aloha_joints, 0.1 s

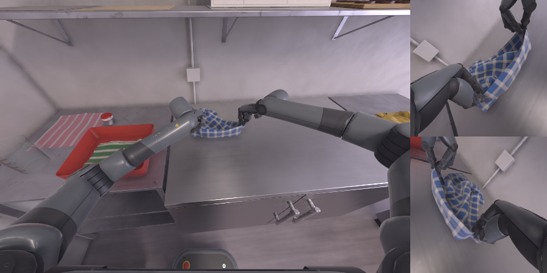R joints 70 63 -78 88 88 -35 3, 700 -198 84, 6 4 -100, 80 60 7, 0, tips 13 38 124, 24 49 124, 6 51 124, -13 48 121. L joints 46 31 -46 94 30 -68 39, 666 38 83, 8 -2 -100, -94 34 -8, 0, tips 17 -37 124, 24 -49 125, 6 -50 125, -13 -47 121. Torso joints 675. Base. Head 0 46. Camera 131 0 561, 70 0 -72, 0 -100 0
[0.805, 0.547, -0.810, 1.647, 0.522, -1.185, 0.673, 0.00, 0.017, -0.037, 0.124, 0.024, -0.049, 0.125, 0.006, -0.050, 0.125, -0.013, -0.047, 0.121, 1.229, 1.103, -1.364, 1.533, 1.535, -0.609, 0.050, 0.00, 0.013, 0.038, 0.124, 0.024, 0.049, 0.124, 0.006, 0.051, 0.124, -0.013, 0.048, 0.121, 0.675, 0.000, 0.000, 0.000, 0.002, 0.800]

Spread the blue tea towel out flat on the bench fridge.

[0.805, 0.547, -0.810, 1.649, 0.522, -1.186, 0.673, 0.00, 0.022, -0.073, 0.105, 0.022, -0.027, 0.113, 0.006, -0.039, 0.118, -0.013, -0.048, 0.121, 1.229, 1.108, -1.367, 1.541, 1.522, -0.604, 0.065, 0.00, 0.022, 0.075, 0.105, 0.022, 0.030, 0.114, 0.006, 0.041, 0.119, -0.013, 0.048, 0.121, 0.675, 0.000, 0.000, 0.000, 0.005, 0.799]
